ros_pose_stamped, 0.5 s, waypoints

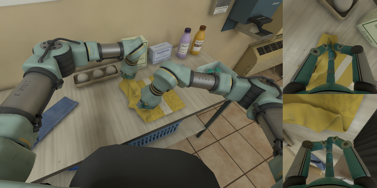R 439 32 955, 9 36 -93, -98 -11 -14, 0, tips 0 -6 139, 8 -5 145, -4 0 146. L 637 141 954, 26 29 -92, 95 10 30, 7, tips 0 19 143, 4 3 146, -10 0 146. Base. Head 5 50. Camera 104 7 1451, 64 6 -77, 9 -100 0
right_pose: {position: {x: 0.4391, y: 0.0321, z: 0.9547}, orientation: {x: -0.739, y: 0.647, z: 0.085, w: 0.166}}
right_gripper: {position: 0.0000}
right_thumb: {thumb_x: 0.0000, thumb_y: -0.0056, thumb_z: 0.1393}
right_index: {index_x: 0.0084, index_y: -0.0048, index_z: 0.1450}
right_middle: {middle_x: -0.0036, middle_y: -0.0002, middle_z: 0.1462}
left_pose: {position: {x: 0.6365, y: 0.1414, z: 0.9538}, orientation: {x: 0.639, y: 0.743, z: 0.200, w: 0.004}}
left_gripper: {position: 0.0065}
left_thumb: {thumb_x: 0.0000, thumb_y: 0.0188, thumb_z: 0.1430}
left_index: {index_x: 0.0043, index_y: 0.0032, index_z: 0.1459}
left_middle: {middle_x: -0.0096, middle_y: 0.0003, middle_z: 0.1458}
base: {forward: 0.0000, left: 0.0000, turn_left: 0.000}
head: {pan: 0.086, tilt: 0.873}

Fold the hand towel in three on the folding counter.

right_pose: {position: {x: 0.4409, y: 0.0285, z: 0.9511}, orientation: {x: -0.614, y: 0.769, z: 0.107, w: 0.144}}
right_thumb: {thumb_x: 0.0000, thumb_y: -0.0128, thumb_z: 0.1469}
right_index: {index_x: 0.0029, index_y: 0.0017, index_z: 0.1461}
right_middle: {middle_x: -0.0034, middle_y: 0.0021, middle_z: 0.1462}
left_pose: {position: {x: 0.6386, y: 0.1375, z: 0.9507}, orientation: {x: 0.491, y: 0.847, z: 0.197, w: 0.040}}
left_gripper: {position: 0.0303}
left_thumb: {thumb_x: 0.0000, thumb_y: -0.0017, thumb_z: 0.1318}
left_index: {index_x: -0.0318, index_y: 0.0181, index_z: 0.1109}
left_middle: {middle_x: 0.0272, middle_y: 0.0157, middle_z: 0.1136}
base: {forward: 0.0000, left: 0.0001, turn_left: 0.000}
